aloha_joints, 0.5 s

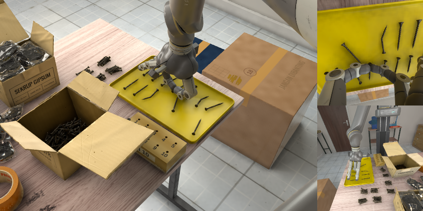R joints 9 79 -18 72 25 31 -51, 676 -238 758, 11 -8 -99, 99 4 10, 0, tips 0 -12 157, 30 124 157, 0 9 160, -30 124 157. Torso joints 912. Camera 107 292 1487, 54 -44 -72, -61 -79 4
[0.153, 1.374, -0.316, 1.249, 0.443, 0.547, -0.887, 0.00, 0.000, -0.012, 0.157, 0.030, 0.124, 0.157, 0.000, 0.009, 0.160, -0.030, 0.124, 0.157, 0.912]

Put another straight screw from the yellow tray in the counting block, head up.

[0.133, 1.362, -0.345, 1.265, 0.492, 0.560, -0.924, 0.00, 0.000, -0.011, 0.156, 0.030, 0.114, 0.165, 0.000, 0.004, 0.158, -0.030, 0.114, 0.166, 0.912]
